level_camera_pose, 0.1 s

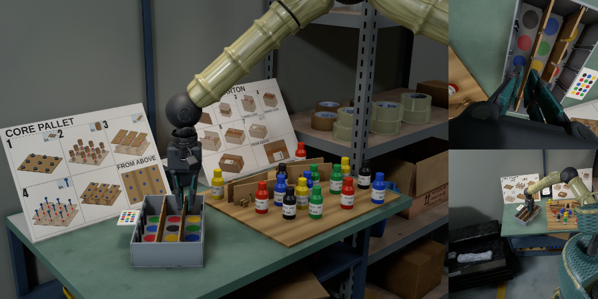R -98 565 1238, 0 100 1, -100 0 1, 14. Base. Camera 670, 0 33 94, 100 0 0
R476641560500600501400500501014 B500500500

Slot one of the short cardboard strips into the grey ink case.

R483638568500600501401500515014
